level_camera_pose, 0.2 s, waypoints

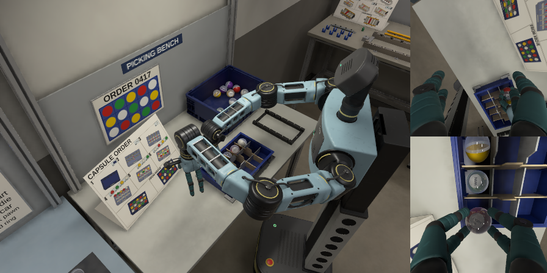R 24 1071 849, 0 100 0, 75 0 -66, 29, tips 19 -22 131, 19 23 131, -19 23 131, -19 -23 131. L -56 911 660, 0 100 0, -40 0 92, 112, tips 19 66 131, 19 -66 131, -19 -66 131, -19 66 131. Base. Camera 1160, 0 72 69, 100 0 0
R506768462500600500575500434029t500500500i500500500m500500500r500500500 L486728415500600500460500592112t500500500i500500500m500500500r500500500 B500500500

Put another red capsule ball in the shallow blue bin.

R506773463500600501575500434015t500507498i500488496m500487496r500513496 L486728415500600499462500592112 B500500501
